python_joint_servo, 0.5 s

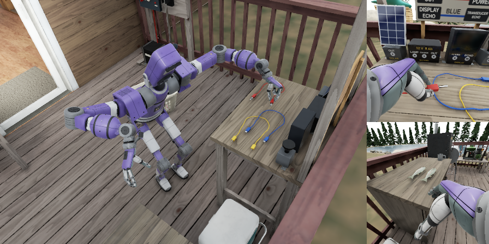R joints 50 111 -5 134 -117 72 -48, 481 -381 155, 54 19 -82, 34 -94 0, 96, tips 15 -12 123, 21 106 124, 4 106 125, -13 107 122. L joints 104 96 -71 83 112 -44 22, 515 547 71, 30 -49 -82, -85 -52 0, 5, tips 15 -31 124, 16 -57 125, 6 -45 63, -10 -43 55. Torso joints 296. Base. Camera 1241 -599 1256, -58 38 -72, 62 78 -10
right.servo_j([0.864, 1.943, -0.087, 2.337, -2.042, 1.252, -0.835])
right.gripper.move(0.096)
right.move_thumb(0.015, -0.012, 0.123)
right.move_index(0.021, 0.106, 0.124)
right.move_middle(0.004, 0.106, 0.125)
right.move_ring(-0.013, 0.107, 0.122)
left.servo_j([1.821, 1.675, -1.232, 1.449, 1.960, -0.760, 0.386])
left.gripper.move(0.005)
left.move_thumb(0.015, -0.031, 0.124)
left.move_index(0.016, -0.057, 0.125)
left.move_middle(0.006, -0.045, 0.063)
left.move_ring(-0.010, -0.043, 0.055)
torso.move(0.296)
base.move(0.000, 0.000, 0.000)

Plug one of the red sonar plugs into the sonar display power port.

left.servo_j([1.759, 1.630, -1.134, 1.709, 1.231, -0.795, 1.361])
left.gripper.move(0.000)
left.move_thumb(0.019, -0.066, 0.108)
left.move_index(0.023, -0.024, 0.106)
left.move_middle(0.006, -0.045, 0.062)
